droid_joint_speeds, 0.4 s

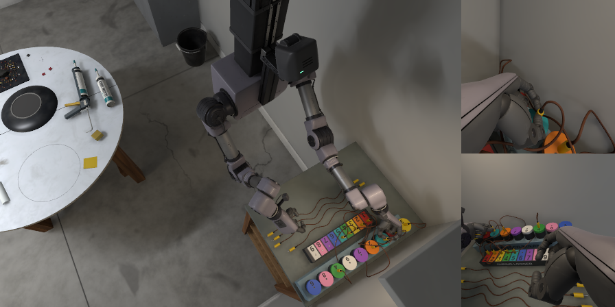R joints 29 -3 120 23 -102 47, 562 -146 204, 9 71 -70, 96 -24 -12, 9, tips 16 30 108, 22 63 110, 5 43 75, -11 40 66, -27 37 60. L joints 58 -14 37 -25 -44 91, 833 118 136, 56 -51 -65, -59 -80 12, 0, tips 14 -36 108, 22 -56 110, 5 -45 62, -12 -43 56, -28 -40 51. Torso joints 513. Base. Camera 568 -483 1367, -32 21 -92, 56 83 -1

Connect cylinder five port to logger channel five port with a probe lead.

[0.00, 0.00, 0.00, 0.00, 0.00, 0.00, 0.91, 0.000, 0.000, 0.000, 0.000, 0.000, 0.000, 0.000, 0.000, 0.000, 0.000, 0.000, 0.000, 0.000, 0.000, 0.000, -0.01, 0.00, -0.04, -0.03, 0.02, 0.02, 1.00, 0.000, 0.000, 0.000, 0.000, 0.000, 0.000, 0.000, 0.000, 0.000, 0.000, 0.000, 0.000, 0.000, 0.000, 0.000, 0.000, 0.000, 0.000, 0.000]
